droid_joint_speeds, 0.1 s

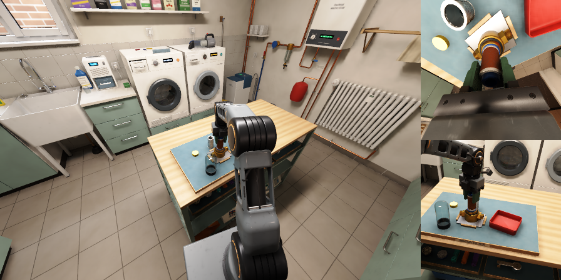R joints 11 30 83 0 66 -1, 564 -96 148, 0 0 -100, -17 -99 0, 37. Torso joints 470. Camera 20 140 656, 72 -24 -66, -31 -95 0

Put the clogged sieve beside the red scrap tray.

[0.00, -0.11, -0.14, 0.00, 0.24, 0.00, 0.66, 0.001]
